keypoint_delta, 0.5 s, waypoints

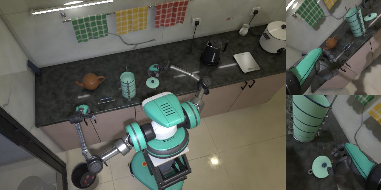R 72 1533 1122, -2 100 0, -83 -2 56, 46, tips 15 16 124, 23 77 125, 6 77 125, -10 41 66, -22 39 60. L -394 1413 705, -1 100 9, 2 9 -100, 25, tips 15 -27 124, 24 -67 126, 6 -66 125, -10 -40 66, -22 -39 60. Base. Camera 2518, -1 85 52, 100 1 0

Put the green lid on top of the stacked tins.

R504594514499498502506500496t500501500i500500500m500500500r500500500l500500500 L500500500500500504500500495t500500500m500500500r500500500l500500500 B500500500
